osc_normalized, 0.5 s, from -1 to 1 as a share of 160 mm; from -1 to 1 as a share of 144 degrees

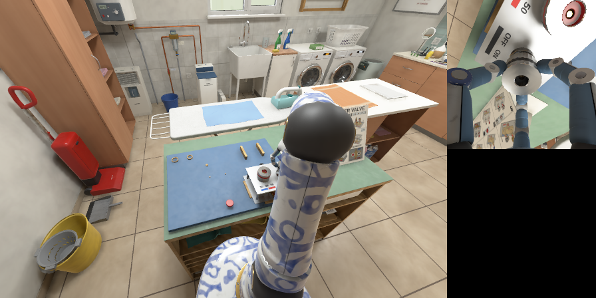R 415 -241 144, -2 -1 -100, 99 11 -2, 45, tips 0 -31 146, 27 15 146, -25 15 146. Base. Camera 20 130 685, 71 -18 -68, -25 -97 0

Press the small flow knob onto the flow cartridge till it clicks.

[0.000, 0.000, -0.075, 0.000, 0.000, 0.000, 0.58, 0.000, 0.000, 0.000, 0.000, 0.000, 0.000, 0.000, 0.003, 0.006, 0.000, 0.000, 0.000]
